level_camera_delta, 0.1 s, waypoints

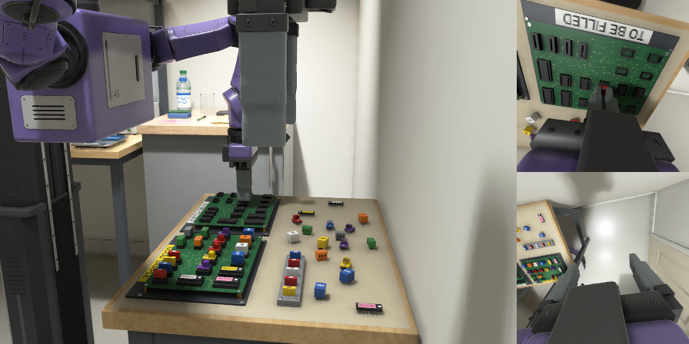R 11 50 367, 0 100 0, -14 0 -99, 94. L -34 313 1033, 0 100 0, 14 0 99, 9. Base. Camera 357, 0 24 97, 100 1 0

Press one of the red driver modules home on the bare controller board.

R500501500 L500500500499501501491 B500500500
